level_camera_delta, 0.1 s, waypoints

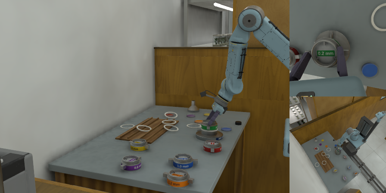R 306 420 1538, -54 84 6, 12 0 99, 69. Base. Camera 505, 0 19 98, 100 2 0

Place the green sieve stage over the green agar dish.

R500500500500500500503 B500501500
